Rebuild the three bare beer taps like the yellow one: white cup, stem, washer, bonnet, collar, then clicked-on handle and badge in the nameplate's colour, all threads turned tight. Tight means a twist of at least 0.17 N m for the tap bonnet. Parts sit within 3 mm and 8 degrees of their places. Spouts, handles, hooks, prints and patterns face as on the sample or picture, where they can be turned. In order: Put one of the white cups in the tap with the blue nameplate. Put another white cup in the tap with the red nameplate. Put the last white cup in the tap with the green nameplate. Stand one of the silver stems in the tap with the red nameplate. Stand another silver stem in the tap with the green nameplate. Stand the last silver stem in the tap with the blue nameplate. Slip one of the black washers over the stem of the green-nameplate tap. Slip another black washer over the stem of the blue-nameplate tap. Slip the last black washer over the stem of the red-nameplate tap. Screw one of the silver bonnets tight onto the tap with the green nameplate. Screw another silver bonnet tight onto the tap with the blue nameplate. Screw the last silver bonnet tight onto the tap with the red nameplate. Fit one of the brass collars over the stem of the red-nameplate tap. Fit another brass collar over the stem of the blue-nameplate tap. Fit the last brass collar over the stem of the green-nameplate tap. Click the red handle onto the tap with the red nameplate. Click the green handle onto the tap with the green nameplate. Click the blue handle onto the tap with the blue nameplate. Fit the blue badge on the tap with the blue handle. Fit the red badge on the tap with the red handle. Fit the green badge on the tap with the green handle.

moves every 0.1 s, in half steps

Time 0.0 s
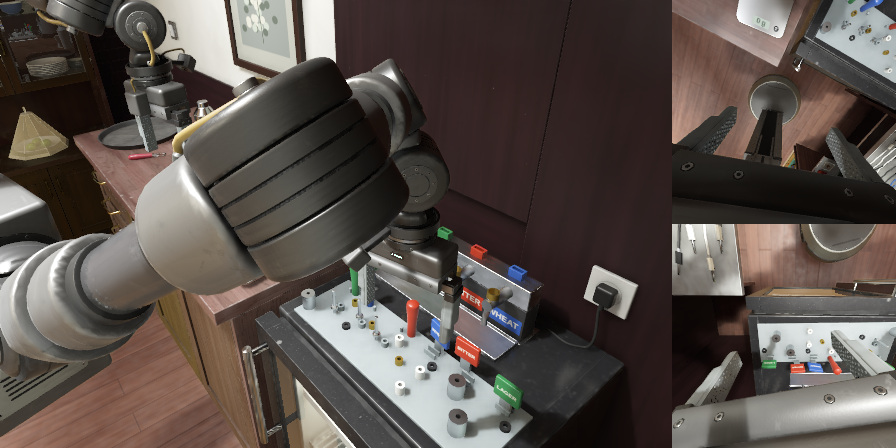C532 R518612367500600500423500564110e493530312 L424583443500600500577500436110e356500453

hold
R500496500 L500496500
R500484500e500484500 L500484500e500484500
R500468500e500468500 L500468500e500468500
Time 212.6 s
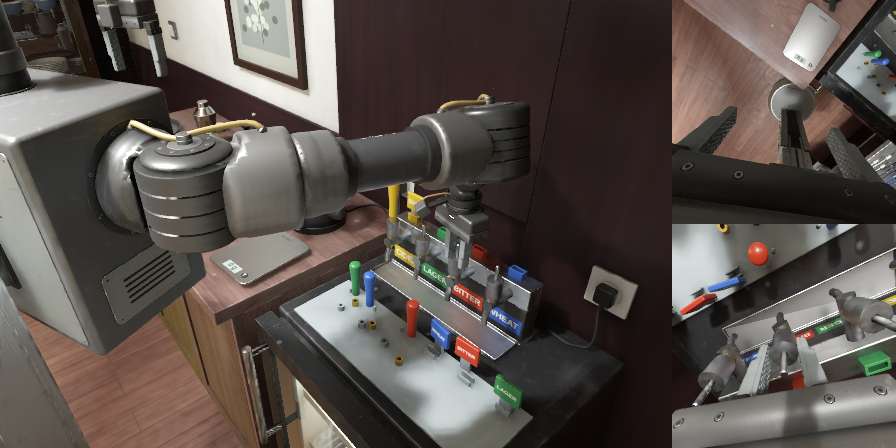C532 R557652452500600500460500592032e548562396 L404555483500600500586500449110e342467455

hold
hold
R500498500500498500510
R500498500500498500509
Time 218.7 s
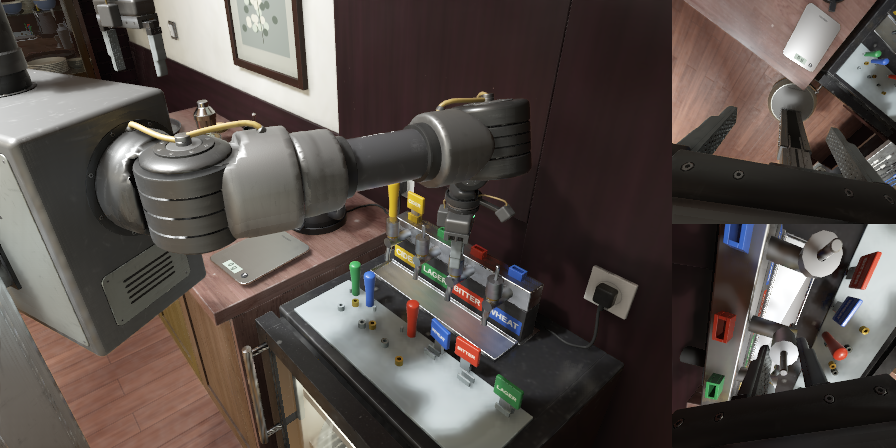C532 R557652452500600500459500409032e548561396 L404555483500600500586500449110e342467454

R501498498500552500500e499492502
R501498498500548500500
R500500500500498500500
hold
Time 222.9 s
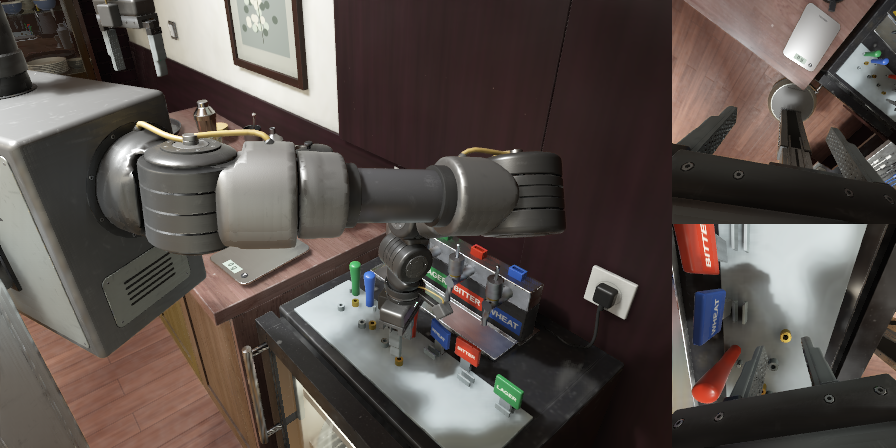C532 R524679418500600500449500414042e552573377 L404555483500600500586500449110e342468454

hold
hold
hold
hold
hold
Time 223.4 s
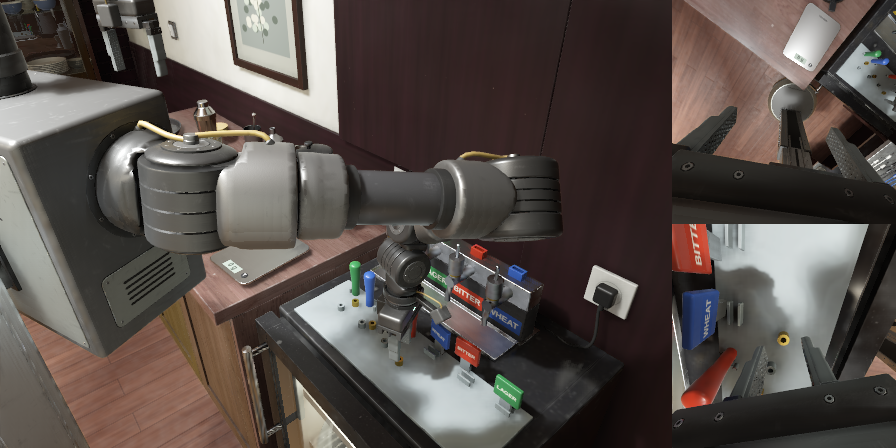C532 R524680417500600500449500414042e552574377 L404555483500600500586500449110e342468454

R499516502500500500488e494504506 Le502486508
R498534503e492516509
R499538502e492520509
R500532500
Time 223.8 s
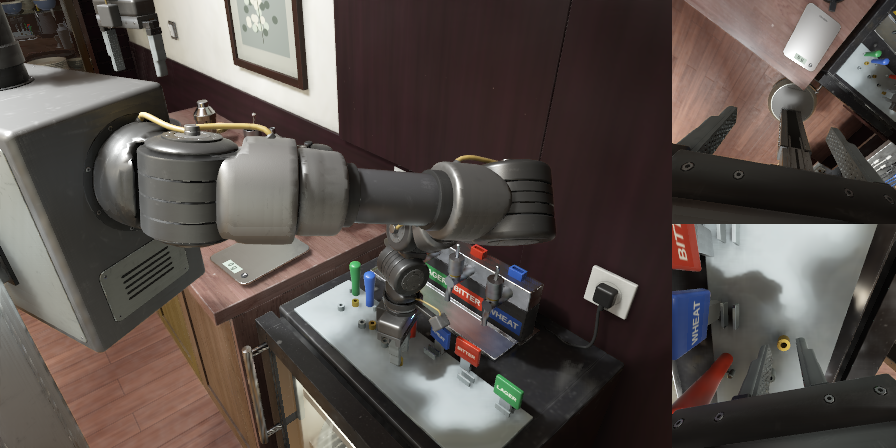C532 R524685418500600500449500414030e551576379 L404555483500600500586500449110e343466455

R502520501
R500514500
R498508499
hold
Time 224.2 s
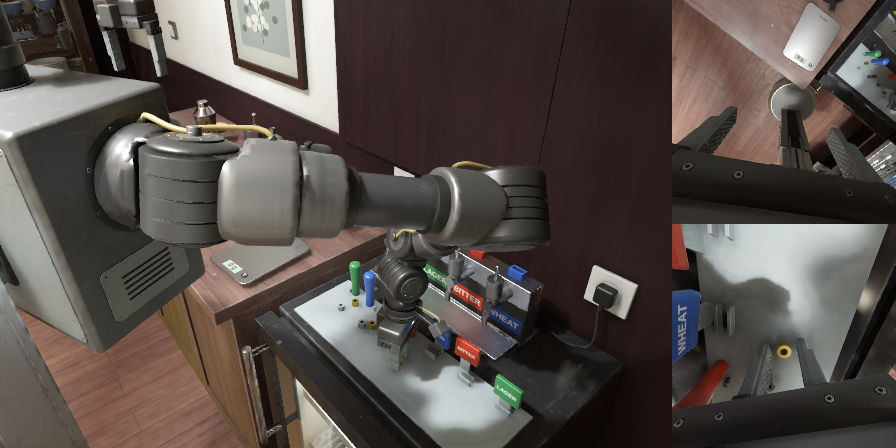C532 R524689418500600500449500414030e550578379 L404555483500600500586500449110e342466455

hold
hold
R500500500500500500482
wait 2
R500498500
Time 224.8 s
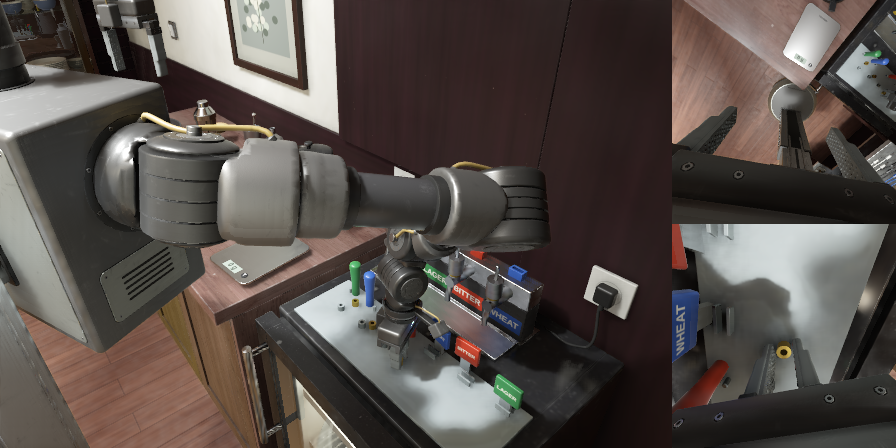C532 R524689418500600500449500414016e550579379 L404555483500600500586500449110e342466455

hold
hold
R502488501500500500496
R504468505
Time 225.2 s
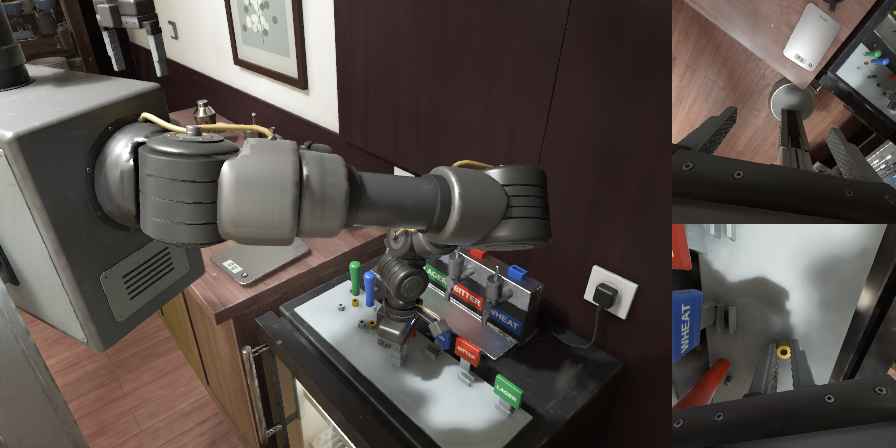C532 R524687418500600500449500414016e550578379 L404555483500600500586500449110e342466455

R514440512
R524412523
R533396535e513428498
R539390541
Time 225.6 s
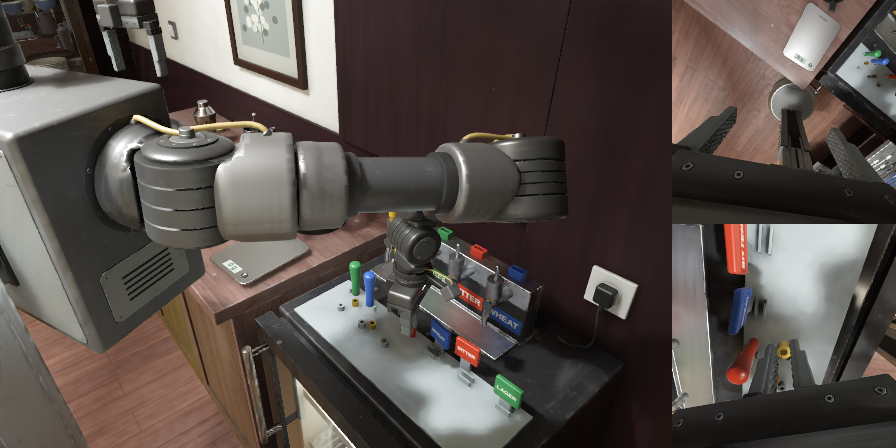C532 R530668424500600501449501414016e553567378 L404555483500600500586500449110e342466455

R541390542
R542388543
R542392543
R546400548500500500500e494436518
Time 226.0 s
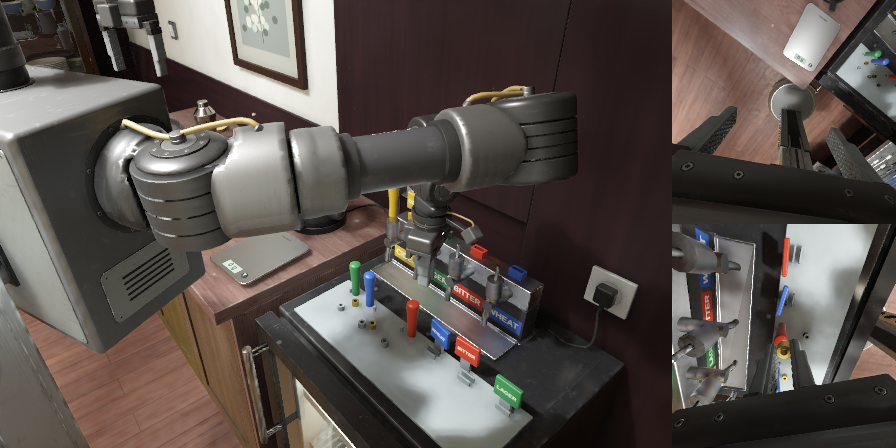C532 R539645432500600500449500414016e553554378 L404555483500600500586500449110e342466455

R550418550e489432526
R552440553e486446536
R557466558500500500500e484476548
R563486566e481494561
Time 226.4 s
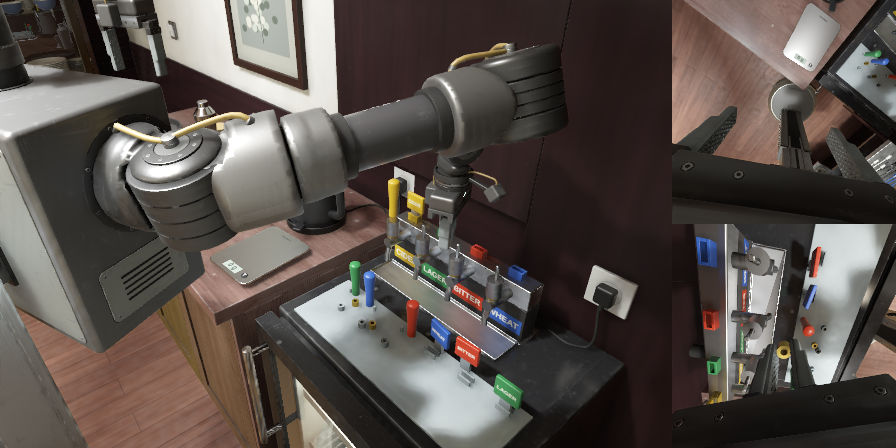C532 R550634444499600500449500414016e550543386 L404555483500600500586500449110e342466455

R557506558e481504556
R542518540
R523518520
R508508507
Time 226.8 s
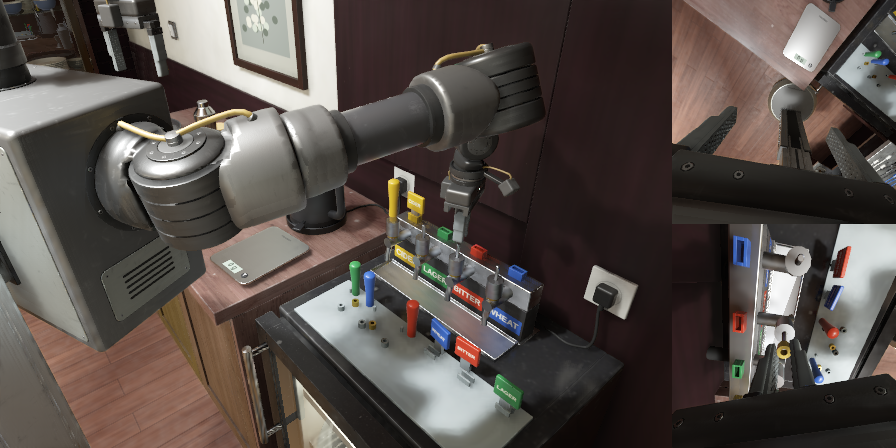C532 R558637452499600500449500414016e547545395 L404555483500600500586500449110e342466455

R500502500
hold
hold
R500502500
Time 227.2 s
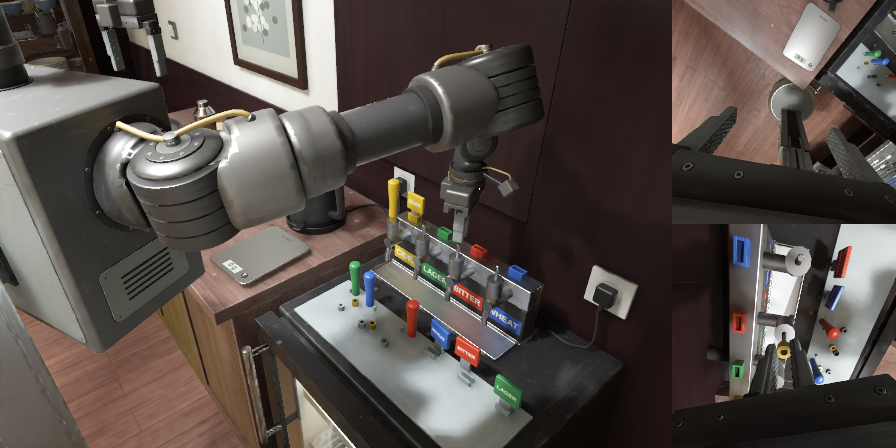C532 R558637452500600500449500414016e547545396 L404555483500600500586500449110e342466455

R500506500
R500510500
R500510500
R498510499
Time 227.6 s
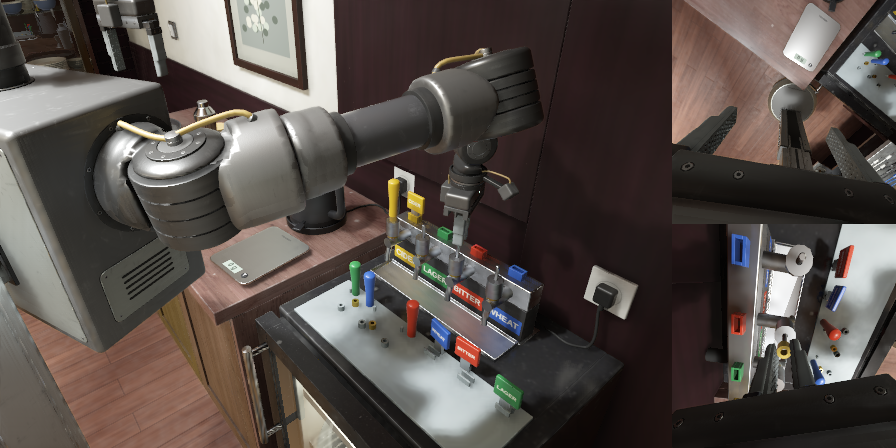C532 R558639452500600500449500414016e547546396 L404555483500600500586500449110e342466455

R498510499
R500510500
R500510500
R500510500
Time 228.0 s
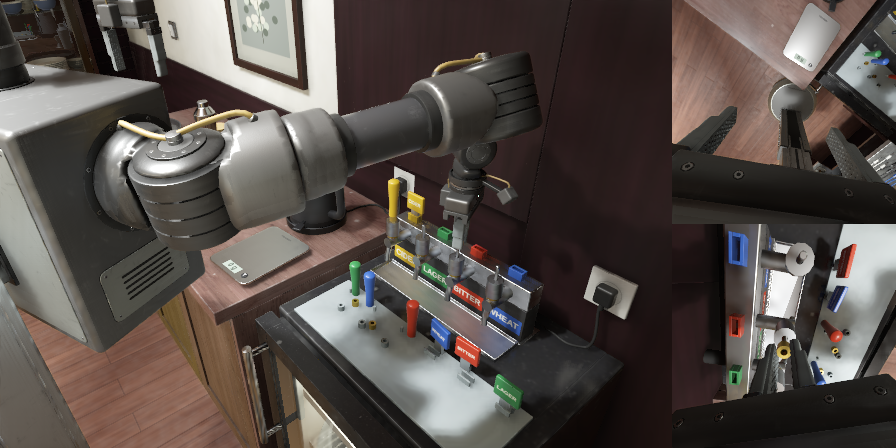C532 R558641452500600500449500414016e547548396 L404555483500600500586500449110e342466455

R500510500
R500510500
R498510499
R498510499
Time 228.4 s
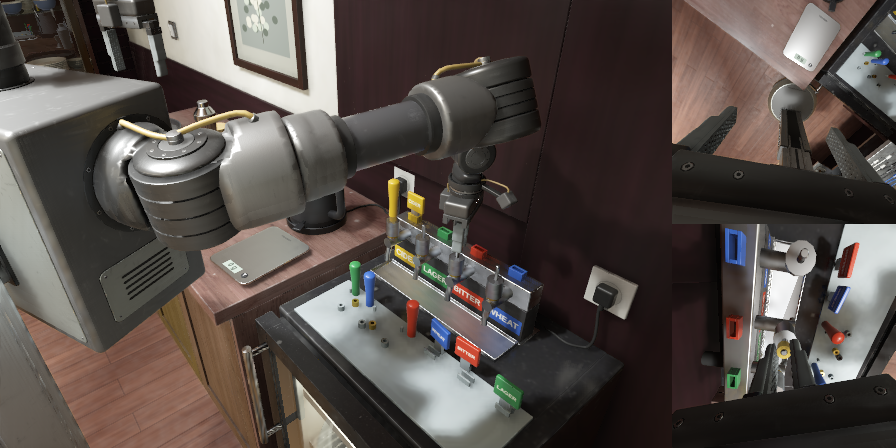C532 R557644452500600500449500414016e547549396 L404555483500600500586500449110e342466455

R500510500
R500512500
R500512500
R499510502
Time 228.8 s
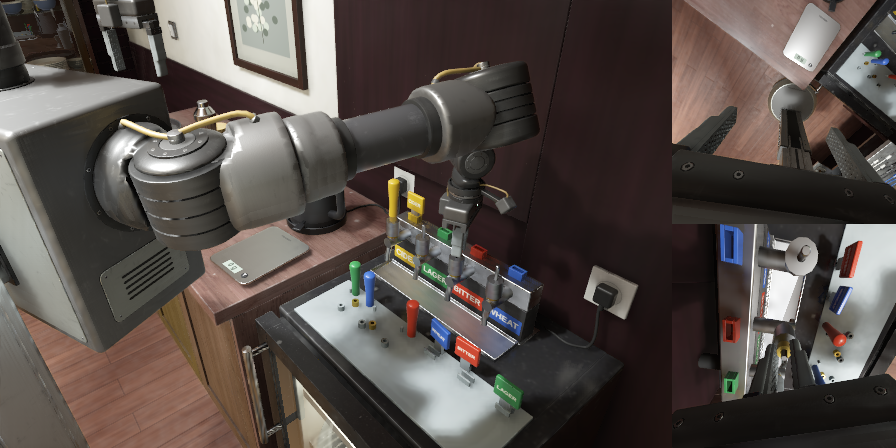C532 R557646452499600500449500414016e547551397 L404555483500600500586500449110e342466455

R499508502
R500510500
R500510500
R500508500
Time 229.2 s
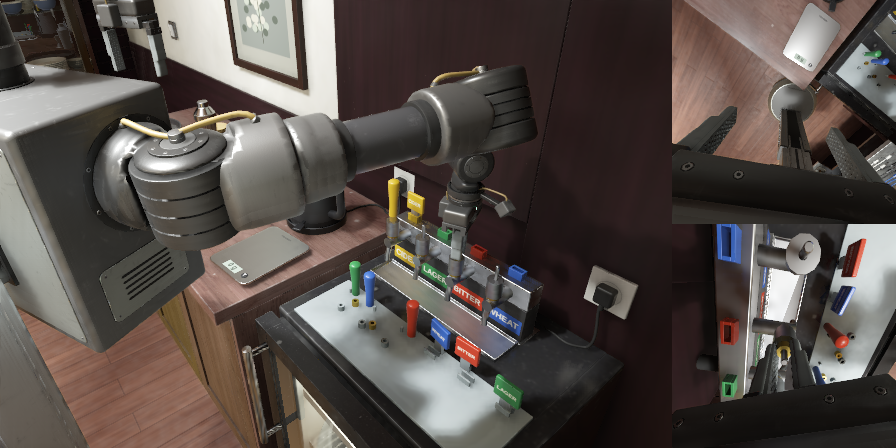C532 R557648452500600500449500414016e547552397 L404555483500600500586500449110e342466455

hold
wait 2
R502500501
hold
hold
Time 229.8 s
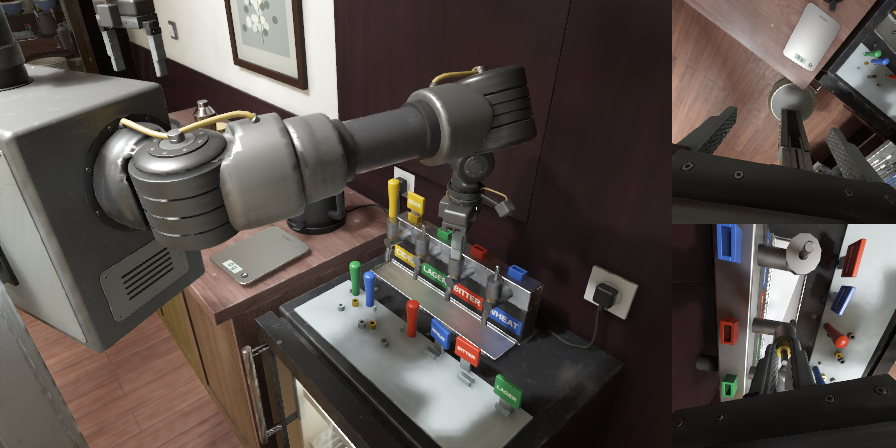C532 R557648452499600500449500414016e547552397 L404555483500600500586500449110e342466455

hold
R500500500
hold
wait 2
R500500500500500500515
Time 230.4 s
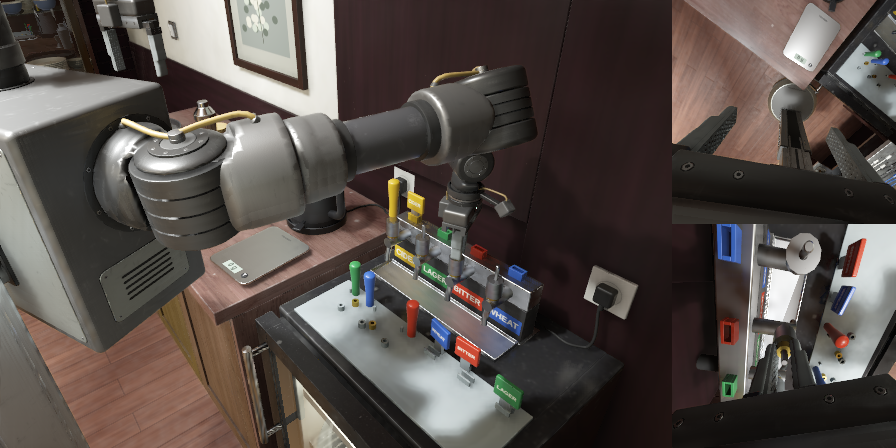C532 R557648452500600500449500414016e547552397 L404555483500600500586500449110e342466455

hold
hold
hold
hold
R500488500
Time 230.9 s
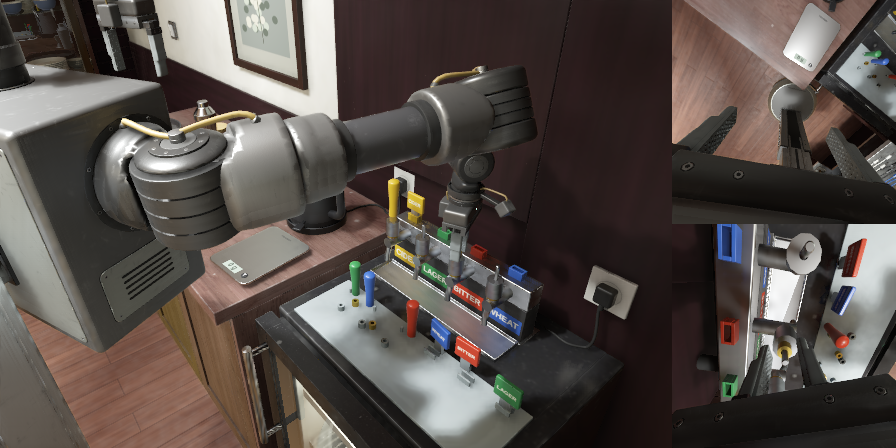C532 R558648452500600500449500414031e547552397 L404555483500600500586500449110e342466455

R498470499
R492450498
R480436495500498500500
R461442491500494500500
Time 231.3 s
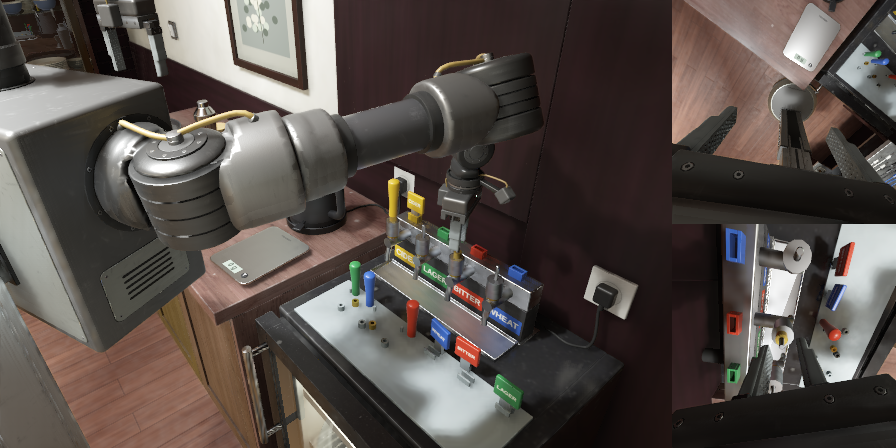C532 R556639451500600500449500414031e548547395 L404555483500600500586500449110e342466455

R443460490500490500500
R430488490500486500500
R424510488500484500500
R426536488499482502500
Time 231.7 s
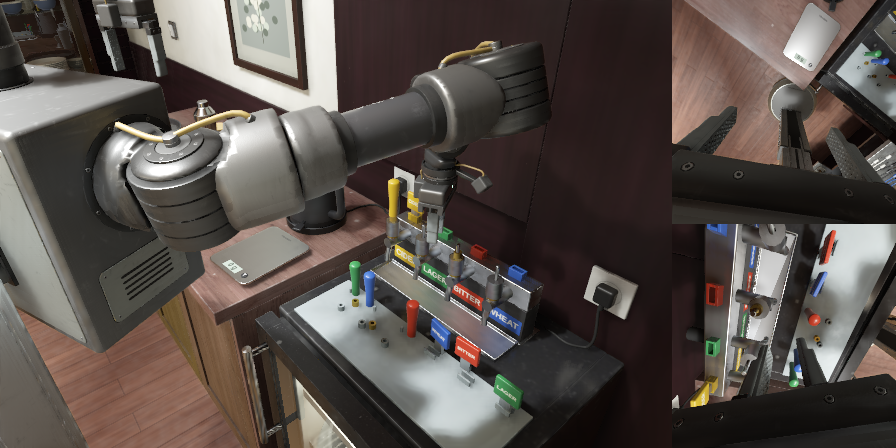C532 R542635449500600501457501409031e548544392 L404555483500600500586500449110e342466455

R428556489499478502500e495522516
R432574491500472500500
R434588490500470500500
R437598489500470500500
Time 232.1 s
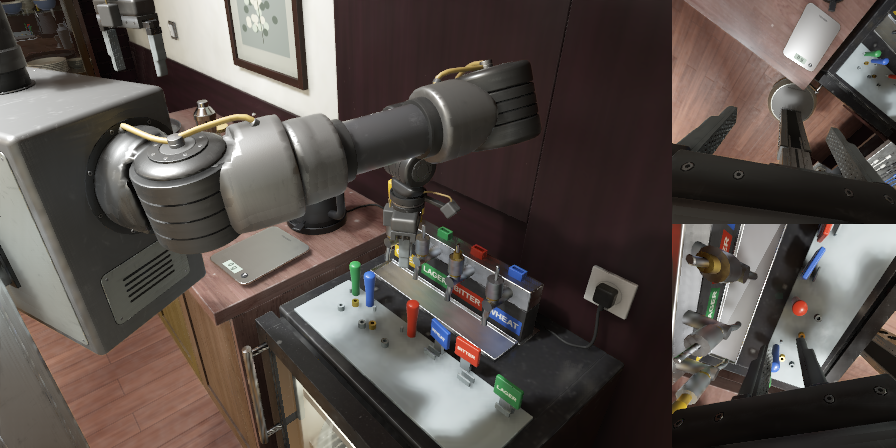C532 R528649447500600500475500403031e547552397 L404555483500600500586500449110e342467455

R440602488500470500500
R443600490500472500500
R447596492500478500500
R457584494502484501500e480556523
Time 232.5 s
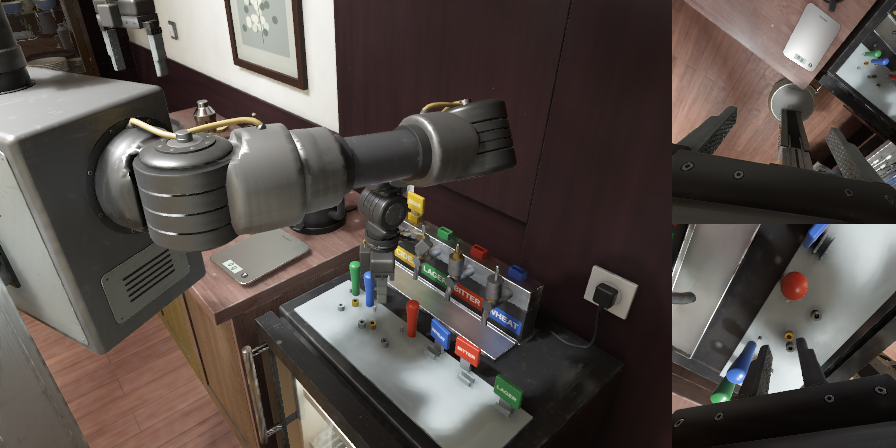C532 R516670445500600500494500400031e543566404 L404555483500600500586500449110e342467455

R472564496502490501500e484540516
R489536498
R495516497
hold
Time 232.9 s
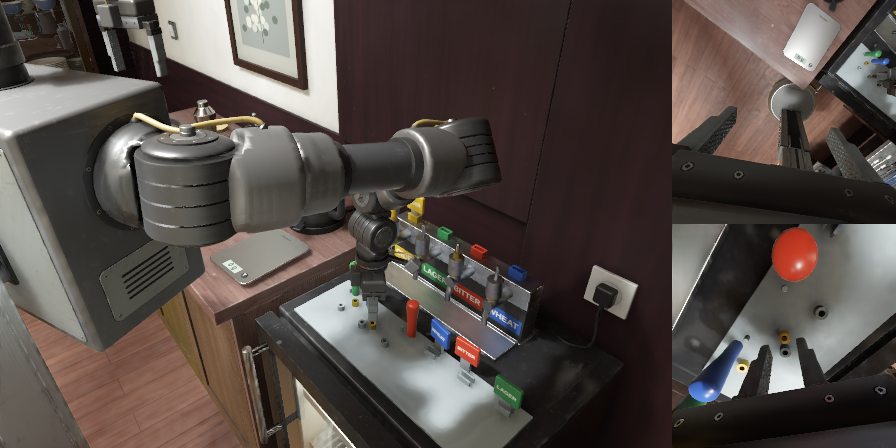C532 R512680444500600500499500400031e541572406 L404555483500600500586500449110e342466455

hold
R500502500
R502516501
R502532501
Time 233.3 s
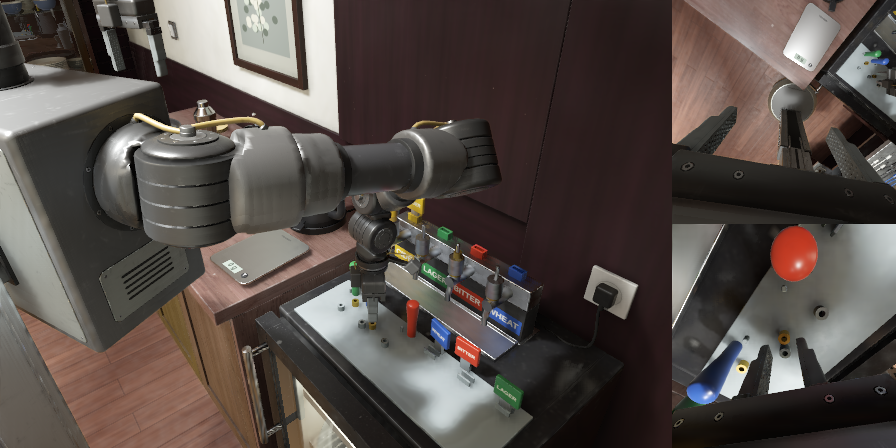C532 R512681444500600501499501400031e541573406 L404555483500600500586500449110e342466455

R500536500
R500530500
R500522500
R500514500
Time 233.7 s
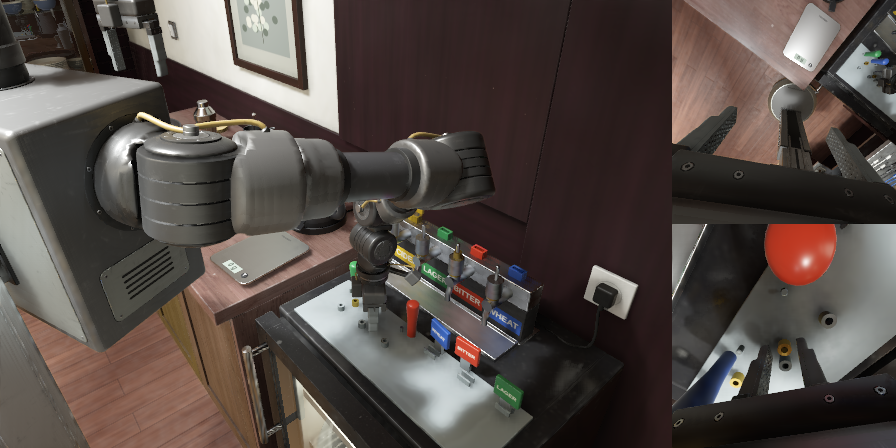C532 R512688444500600500499500400031e539577406 L404555483500600500586500449110e342466455

R498508499
hold
hold
hold
R500498500500500500481
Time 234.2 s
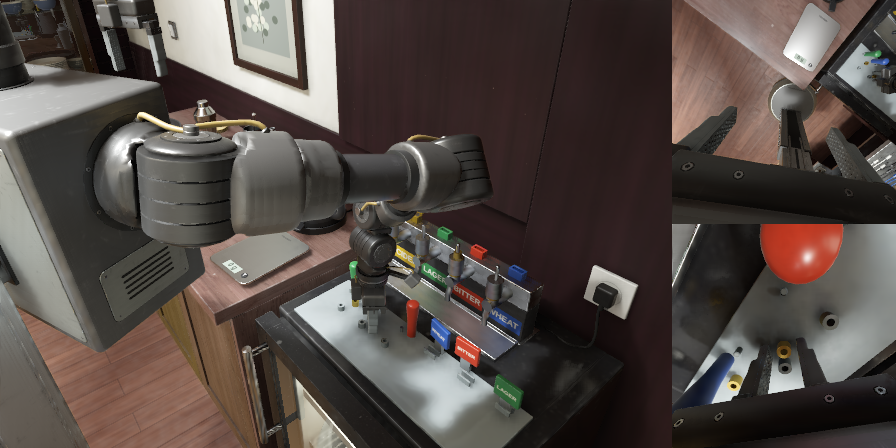C532 R512689444500600500499500400031e539578406 L404555483500600500586500449110e342466455

hold
hold
hold
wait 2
R503490499
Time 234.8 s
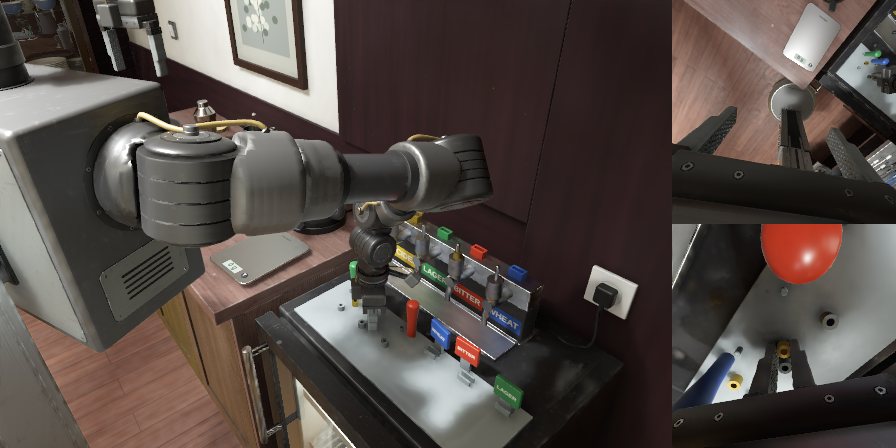C532 R512688444500600500499500400015e539578406 L404555483500600500586500449110e342466455

R507470500
R520444498
R537420491
R554404487e532422465
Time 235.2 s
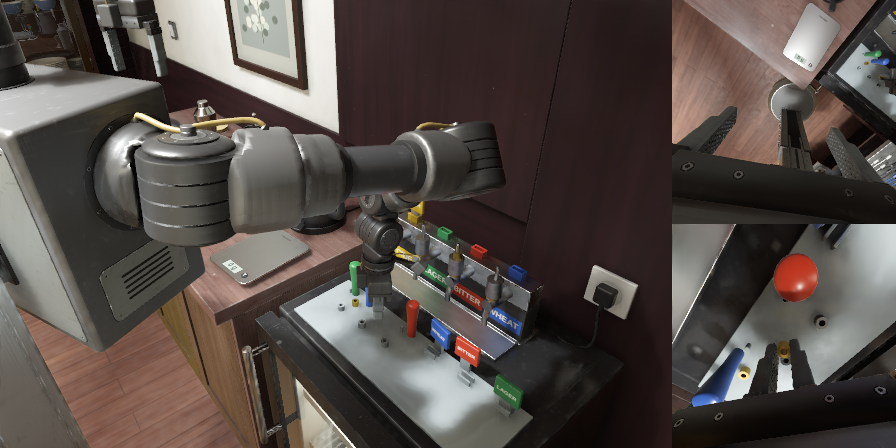C532 R517678444500600501499501400015e543571403 L404555483500600500586500449110e342466455

R562400485e530420455
R566398485 Le500498500
R565400487
R566404485
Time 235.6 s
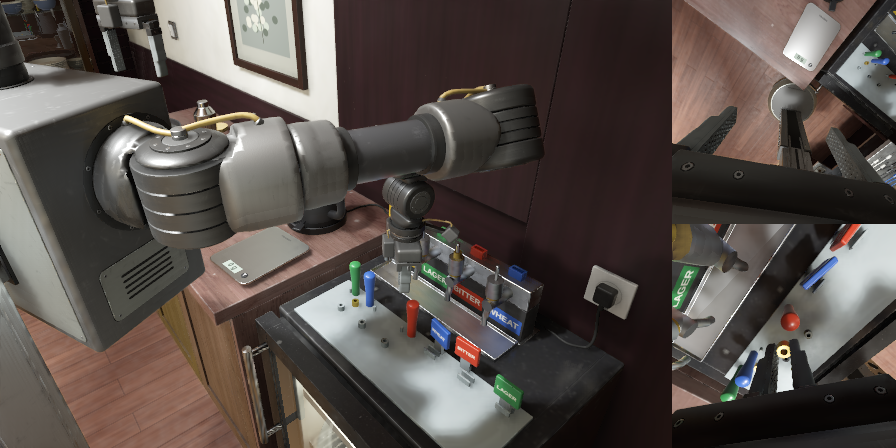C532 R530657441500600501499501400015e549555392 L404555483500600500586500449110e342466455

R570402487
R573412485e508442458
R576428484
R581450484498500499500
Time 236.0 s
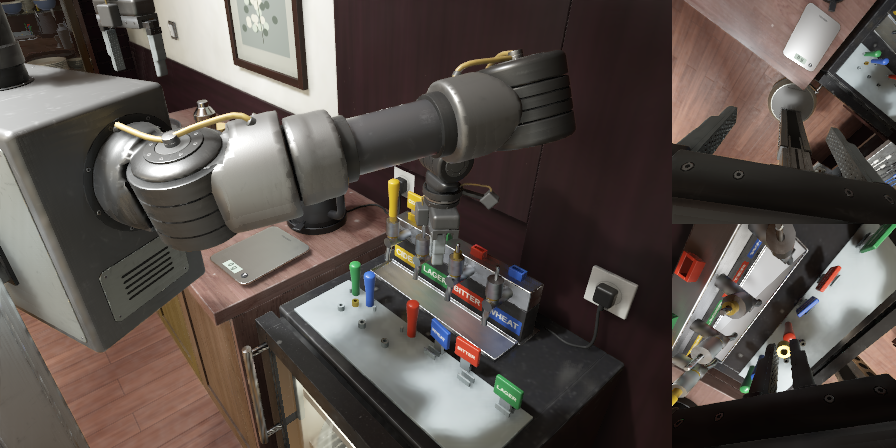C532 R545638438499600501499501400015e552544382 L404555483500600500586500449110e342466455

R586468483
R593484482
R599498481
R583508483
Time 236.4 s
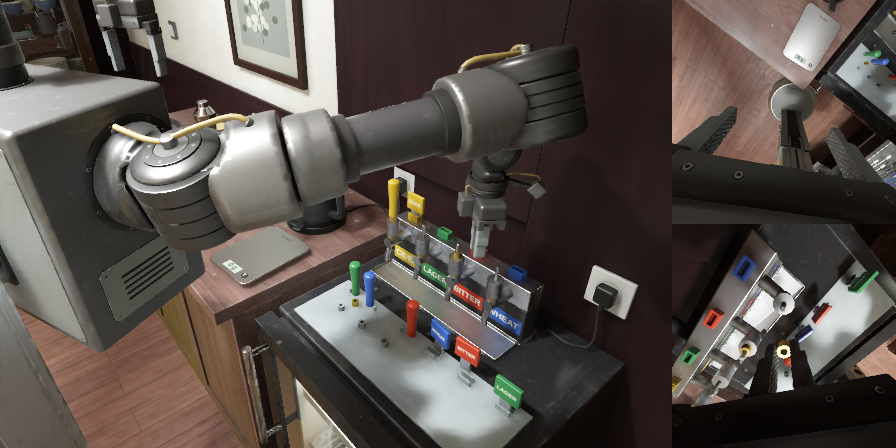C532 R564634434499600500499500400015e552542379 L404555483500600500586500449110e342466455

R555516488
R526516494
R508508498
hold
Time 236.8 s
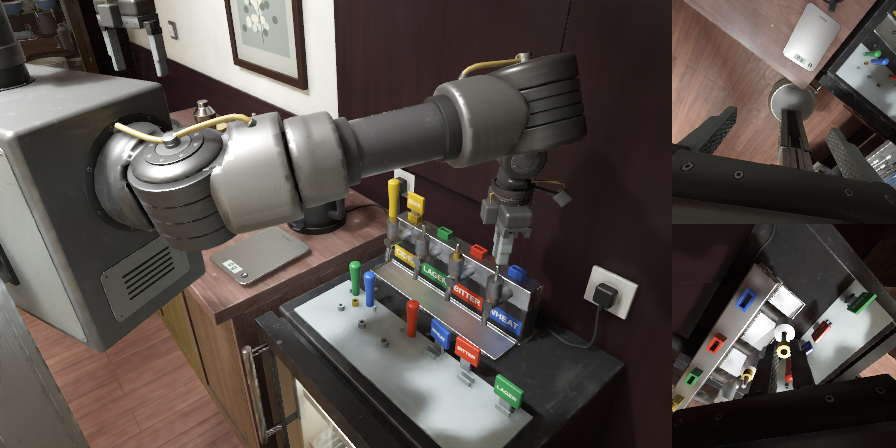C532 R572637432500600500499500400015e552544379 L404555483500600500586500449110e342466455

hold
hold
R500502500
R500508500
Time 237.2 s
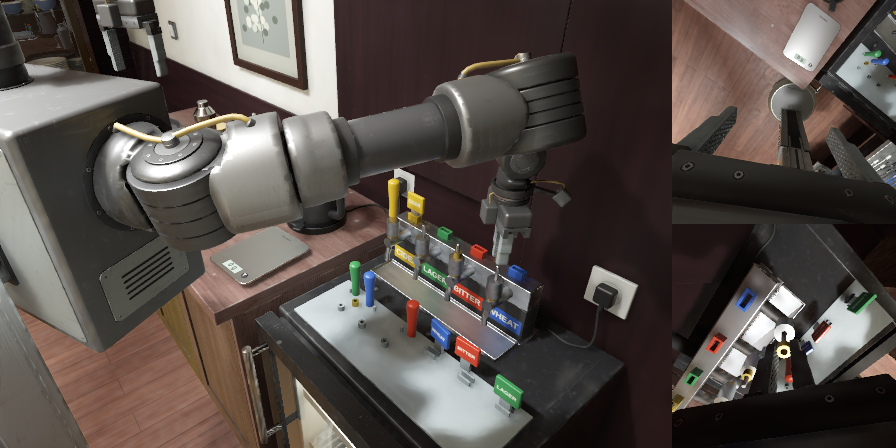C532 R572637432500600500499500400015e552544379 L404555483500600500586500449110e342466455

R499510502
R499510502
R499510502
R498510499
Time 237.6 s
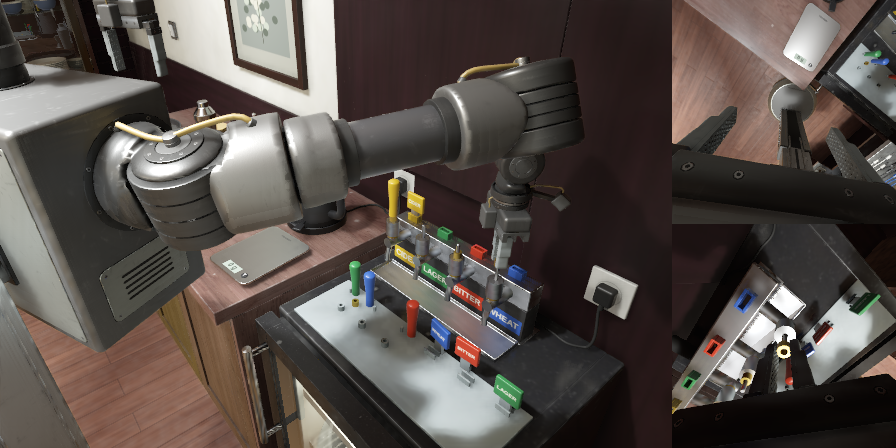C532 R572640432500600500499500400015e552546380 L404555483500600500586500449110e342466455

R498510499
R500510500
R500510500
R500510500
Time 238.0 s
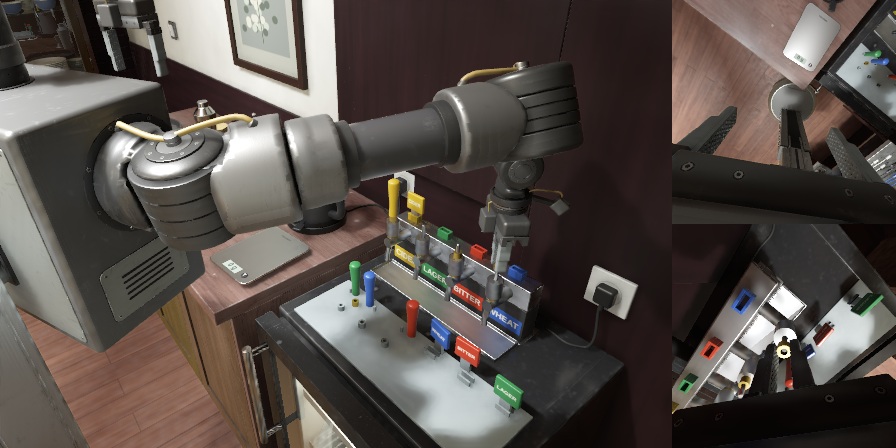C532 R572642432500600500499500400015e552547380 L404555483500600500586500449110e342466455

R500510500
R500510500
R498510499
R500510500e499498502
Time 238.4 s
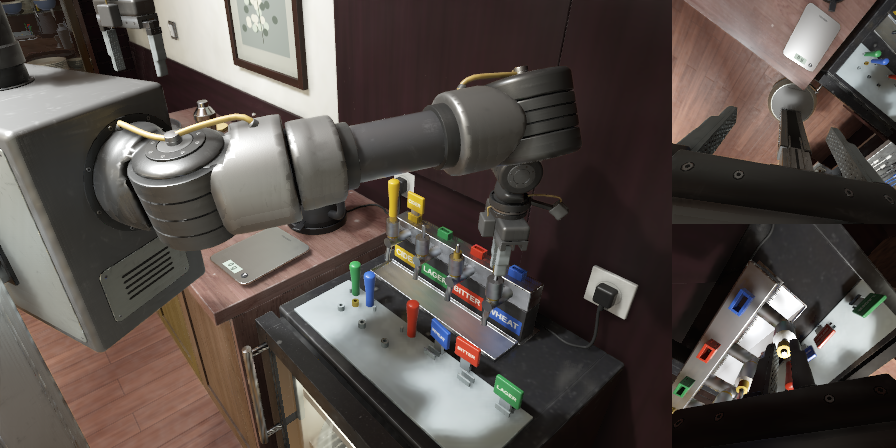C532 R572644432500600500499500400015e552548380 L404555483500600500586500449110e342466455

R500510500
R500510500
R498510499
R500512500
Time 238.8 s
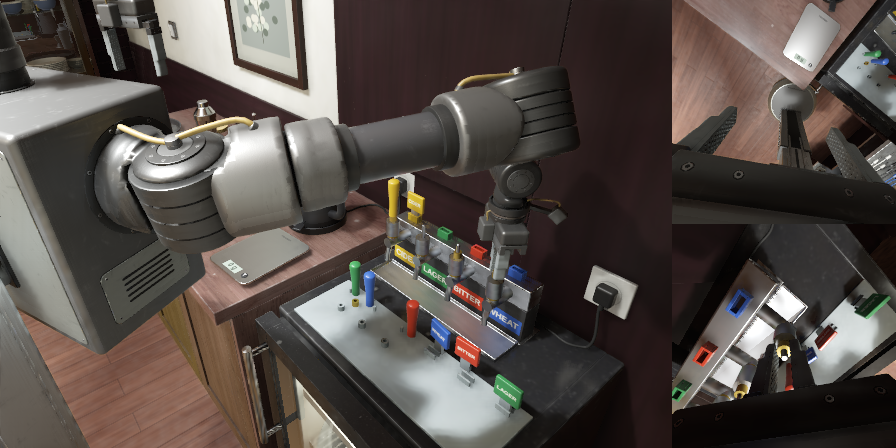C532 R572646432500600500499500400015e552549381 L404555483500600500586500449110e342466455

R500510500
R500510500
R500508500
hold
